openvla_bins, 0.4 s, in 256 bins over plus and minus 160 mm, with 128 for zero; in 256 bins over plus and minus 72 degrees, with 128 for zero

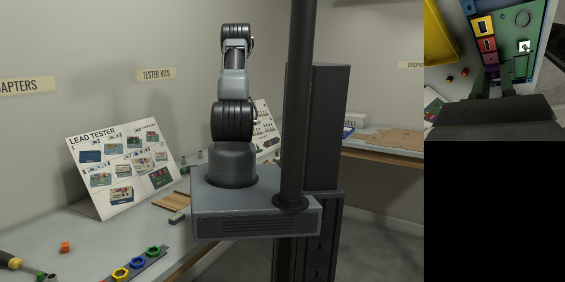R 90 131 1256, 0 96 28, 81 16 -56, 23. Base. Camera 540, -1 -96 -28

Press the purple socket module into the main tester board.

128 133 129 128 128 128 0 128 128 128
